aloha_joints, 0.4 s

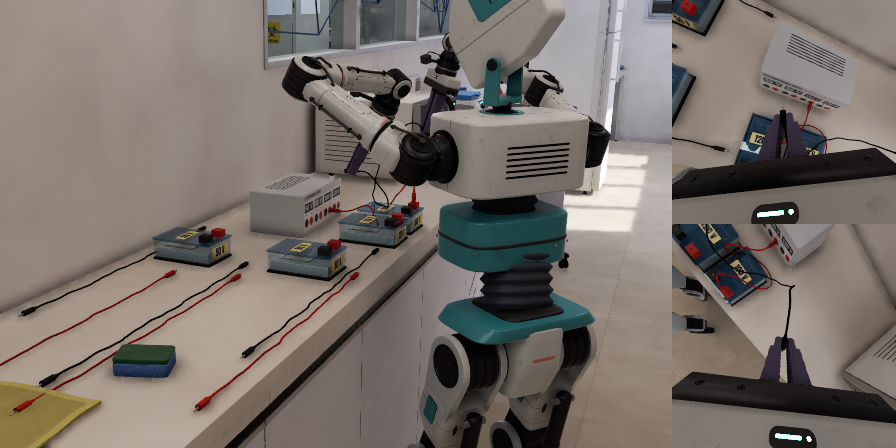R joints 107 21 -77 52 -83 99 -52, 614 -146 1172, 16 22 -96, 99 -8 15, 10. L joints 127 34 -106 117 93 -92 148, 457 178 1107, 41 25 -88, 88 -38 29, 10. Torso joints 384. Base. Camera -1421 1137 1538, 87 -42 -27, -43 -90 1
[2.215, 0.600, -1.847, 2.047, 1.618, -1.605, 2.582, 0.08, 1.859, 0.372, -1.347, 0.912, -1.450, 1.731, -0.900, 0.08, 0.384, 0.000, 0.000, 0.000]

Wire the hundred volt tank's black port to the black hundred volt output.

[2.074, 0.640, -1.943, 2.084, 1.318, -1.416, 2.383, 0.00, 1.776, 0.379, -1.281, 1.130, -1.414, 1.544, -0.611, 0.00, 0.384, 0.000, 0.000, 0.000]
